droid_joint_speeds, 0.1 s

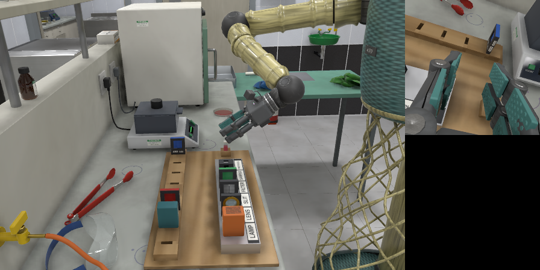R joints 82 24 70 125 20 98 113, 659 33 128, 81 -8 -57, -10 -100 1, 41. Torso joints 844. Camera 834 1053 580, -8 -91 -41, -99 10 -3

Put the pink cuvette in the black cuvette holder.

[-0.04, 0.37, -0.14, 0.19, -0.16, -0.24, 0.03, 0.63, 0.000]
